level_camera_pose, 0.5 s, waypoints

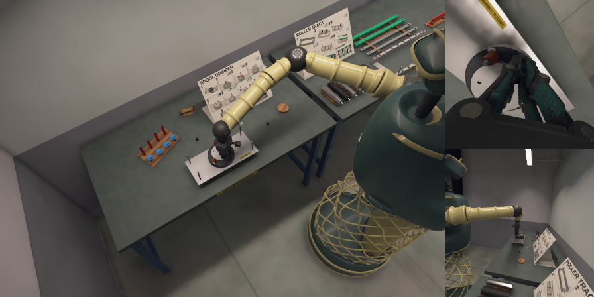R -123 1332 839, 0 100 1, -43 1 -90, 8. Base. Camera 2289, -9 83 55, 99 11 0
R469833460500600501457501410008 B500500500

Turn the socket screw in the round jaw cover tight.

R467833458500600500414500450000
